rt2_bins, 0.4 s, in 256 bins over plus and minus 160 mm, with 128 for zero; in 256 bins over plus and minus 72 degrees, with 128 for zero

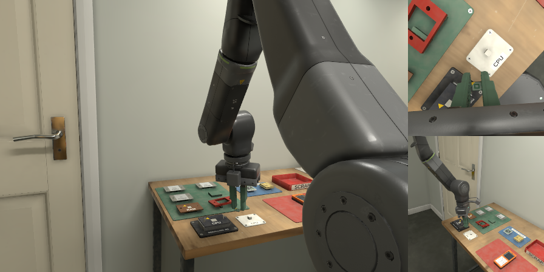R 553 -10 875, 11 -11 -99, -53 -84 4, 15. Camera -103 189 1177, 98 -14 -17, -14 -99 3

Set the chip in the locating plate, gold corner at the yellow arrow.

0 123 177 128 118 119 191 224
